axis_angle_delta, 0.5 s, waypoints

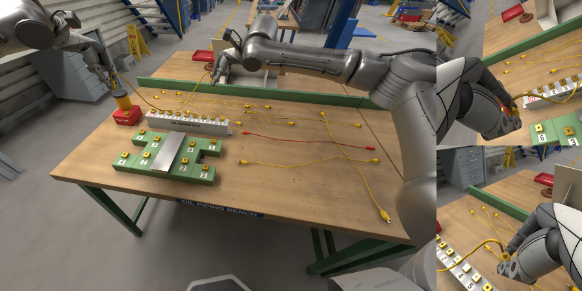R 757 -88 241, -1 51 -86, 100 3 0, 2, tips 16 38 135, 17 63 136, 7 49 67, -11 47 60. L 688 239 295, -4 -14 -99, -99 13 2, 2, tips 16 -37 135, 20 -62 137, 7 -49 68, -11 -47 60. Base. Head -9 46. Camera 138 -11 539, 68 -11 -72, -15 -99 0

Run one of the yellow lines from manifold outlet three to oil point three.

right position: 0.0 0.0 0.0; rotation: 0.16 -0.71 -0.69 0.1; gripper: 0.0; thumb: 0.1 2.0 -0.7; index: 0.3 -1.9 -0.7; middle: 0.0 0.0 0.0; ring: 0.0 -0.1 0.0
left position: -0.1 0.1 0.0; gripper: 0.0; thumb: 0.7 -2.0 -0.7; index: 0.2 2.2 -0.8; middle: 0.0 0.1 0.0; ring: 0.0 0.1 -0.1
base: 4.6 3.9 5.9
